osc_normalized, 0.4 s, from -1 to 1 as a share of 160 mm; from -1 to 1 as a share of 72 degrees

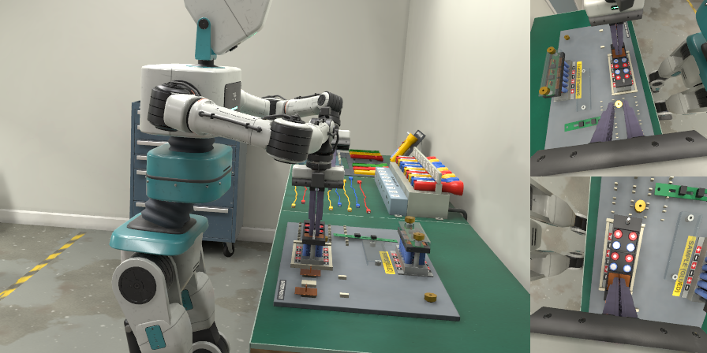R 384 -49 97, 1 0 -100, 100 8 1, 2. L 390 180 173, 4 -50 -87, -100 -8 0, 21. Base. Camera 495 -1704 554, -14 97 -19, 99 16 5

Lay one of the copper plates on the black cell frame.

[0.000, 0.000, 0.000, 0.000, 0.000, 0.000, 0.78, 0.000, -0.009, 0.002, 0.000, 0.000, 0.000, 0.68, 0.000, 0.000, 0.000]
